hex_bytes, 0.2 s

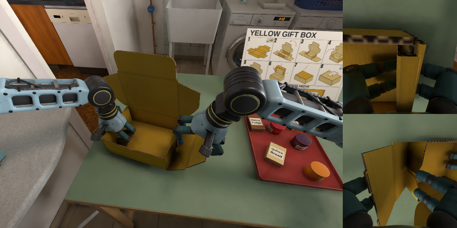R 59 388 245, -31 94 10, -89 -33 32, 50, tips 19 -33 116, 19 33 116, -19 33 116, -19 -33 116. L -190 493 333, 4 100 -1, -95 4 31, 4, tips 19 11 106, 19 -9 106, -19 -10 106, -19 10 106. Base. Head 2 47. Camera 492, 0 73 68, 100 0 0

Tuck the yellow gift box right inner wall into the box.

802A1180C9037FD8008E780080080080080080080080080080080080080B8088467C980A7FFFFF800800800800800800800800800800800800800800800800800
